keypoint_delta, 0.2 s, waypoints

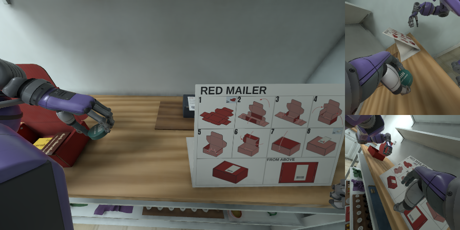R 323 267 31, -35 87 35, -63 -50 60, 67, tips 15 6 124, 21 88 126, 4 88 125, -13 88 121. L -226 256 236, 21 98 2, -97 21 -9, 50, tips 15 -14 124, 21 -79 126, 4 -79 125, -13 -73 122. Base. Head 26 40. Camera 394, 0 64 77, 100 0 0

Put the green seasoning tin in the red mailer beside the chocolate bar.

R500500500497497503503502498t500500500i500500500m500500500r500500500 L500500500513497502485503499t501480497i499512498m500508499r500499500 B469561551 E498500
